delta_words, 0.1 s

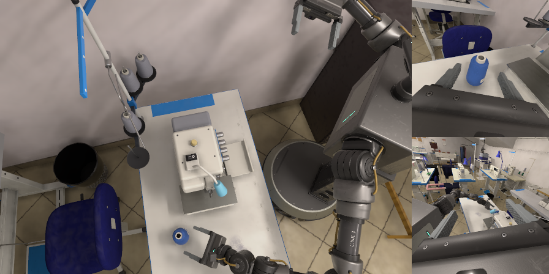R 290 579 518, -22 24 -95, -93 -34 13, 110. L -60 1083 2, -85 42 33, 36 0 93, 84. Camera 1205, -1 93 36, 100 1 0

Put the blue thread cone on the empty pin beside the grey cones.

R left 1 L left 27 down 19 away 10 tipaway 0
